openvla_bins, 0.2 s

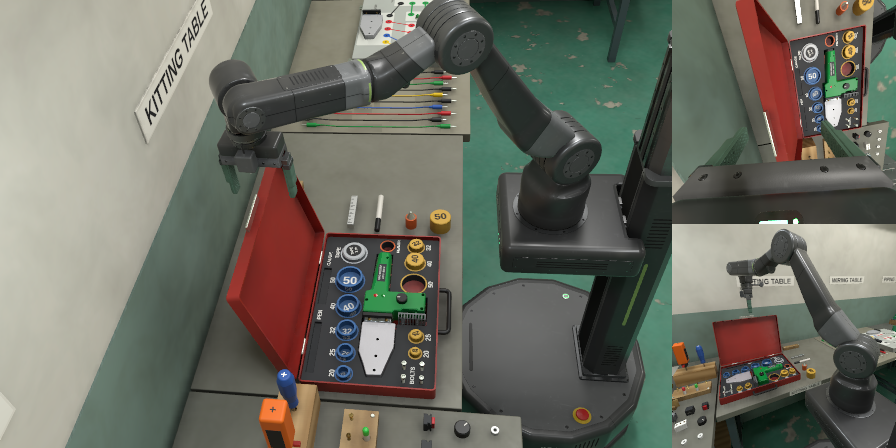R -136 -68 1251, 13 69 71, 97 8 -25, 104. Base. Camera 1191, -9 -69 -72

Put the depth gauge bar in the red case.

162 118 141 131 142 147 255 128 128 128
